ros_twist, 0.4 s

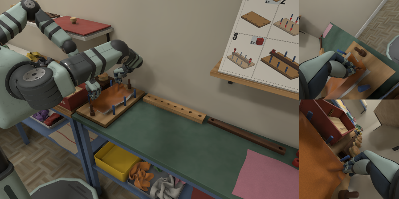R 591 -38 85, 1 12 -99, 1 99 12, 0, tips 12 35 105, 18 45 106, 2 41 105, -11 38 102. L 388 -37 88, -1 12 -99, 1 99 12, 0, tips 13 -34 105, 19 -41 105, 4 -40 107, -11 -39 102. Base. Camera -174 -743 694, 69 44 -58, 55 -84 2

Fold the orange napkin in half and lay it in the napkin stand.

right_twist: {linear: {x: 0.000, y: -0.043, z: 0.059}, angular: {x: -0.07, y: 0.00, z: 0.00}}
right_gripper: {position: 0.001}
right_thumb: {thumb_x: 0.000, thumb_y: 0.000, thumb_z: 0.000}
right_index: {index_x: 0.000, index_y: 0.000, index_z: 0.000}
right_middle: {middle_x: 0.000, middle_y: 0.000, middle_z: 0.000}
right_ring: {ring_x: 0.000, ring_y: 0.000, ring_z: 0.000}
left_twist: {linear: {x: 0.001, y: -0.047, z: 0.059}, angular: {x: -0.07, y: 0.00, z: 0.00}}
left_gripper: {position: 0.000}
left_thumb: {thumb_x: 0.000, thumb_y: 0.000, thumb_z: 0.000}
left_index: {index_x: 0.000, index_y: 0.000, index_z: 0.000}
left_middle: {middle_x: 0.000, middle_y: 0.000, middle_z: 0.000}
left_ring: {ring_x: 0.000, ring_y: 0.000, ring_z: 0.000}
cmd_vel: {linear: {x: 0.000, y: 0.000}, angular: {z: 0.000}}
